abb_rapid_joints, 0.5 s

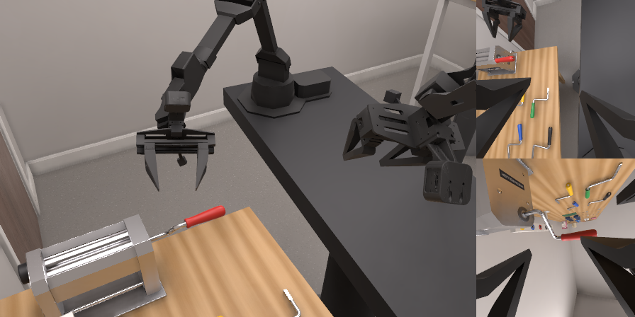R joints 37 27 90 99 37 -121, 476 -9 1000, 25 93 -29, -97 22 -12, 66. L joints 57 -26 108 6 65 132, 227 185 1124, 22 -49 -84, -93 15 -33, 66. Camera 582 570 1511, -28 -73 -62, -93 37 -1
T_ROB_R: MoveAbsJ [36.7,27.4,90.4,99.1,37.0,-121.4], vmax, fine, tool0;
T_ROB_R: g_MoveTo 66.0;
T_ROB_L: MoveAbsJ [56.5,-25.7,108.2,5.6,65.3,131.7], vmax, fine, tool0;
T_ROB_L: g_MoveTo 66.0;

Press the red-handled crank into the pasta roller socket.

T_ROB_R: MoveAbsJ [36.3,26.6,91.0,97.9,37.2,-120.3], vmax, fine, tool0;
